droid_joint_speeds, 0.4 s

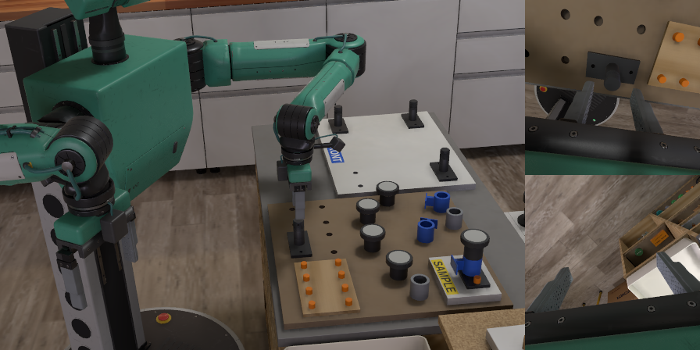R joints 8 110 7 110 114 -96 21, 424 -512 331, 0 0 -100, 0 100 0, 110. L joints 90 33 -93 120 -92 87 118, 454 80 119, -1 -1 -100, 51 -86 0, 48. Torso joints 548. Base. Camera 1037 -1128 942, -42 77 -48, 89 46 -5

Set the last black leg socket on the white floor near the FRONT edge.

[0.00, 0.00, 0.00, 0.00, 0.00, 0.00, 0.00, 0.00, -0.18, -0.01, -0.13, -0.03, -0.25, -0.12, -0.01, 0.56, 0.000, 0.000, 0.000, 0.000]
